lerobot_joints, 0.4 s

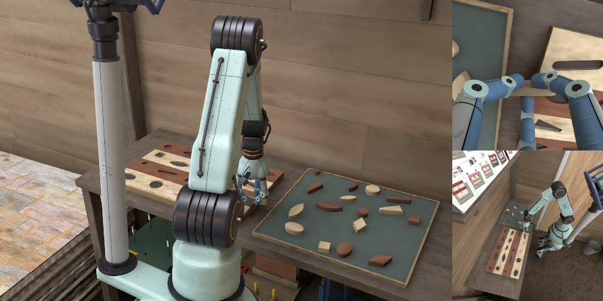R joints -17 25 120 -5 28 -51, 386 119 74, 1 0 -100, 31 95 0, 16, tips 0 -14 146, 12 6 145, -18 10 147. Torso joints 286. Base. Camera -691 -475 904, 74 47 -48, 52 -85 -3
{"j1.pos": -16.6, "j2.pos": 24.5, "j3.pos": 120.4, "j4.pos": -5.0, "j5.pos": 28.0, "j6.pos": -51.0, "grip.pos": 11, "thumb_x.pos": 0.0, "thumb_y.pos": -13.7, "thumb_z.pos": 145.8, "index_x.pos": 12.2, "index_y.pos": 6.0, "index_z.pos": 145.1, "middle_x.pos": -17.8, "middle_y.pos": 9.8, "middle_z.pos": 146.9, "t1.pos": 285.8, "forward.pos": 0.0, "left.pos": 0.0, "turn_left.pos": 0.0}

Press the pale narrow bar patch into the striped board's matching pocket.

{"j1.pos": -26.2, "j2.pos": 24.9, "j3.pos": 120.4, "j4.pos": -6.4, "j5.pos": 28.4, "j6.pos": -41.8, "grip.pos": 1, "thumb_x.pos": 0.0, "thumb_y.pos": -12.0, "thumb_z.pos": 145.0, "index_x.pos": 10.2, "index_y.pos": 7.0, "index_z.pos": 145.1, "middle_x.pos": -11.8, "middle_y.pos": 6.5, "middle_z.pos": 144.2, "t1.pos": 285.8, "forward.pos": 0.0, "left.pos": 0.0, "turn_left.pos": 0.0}
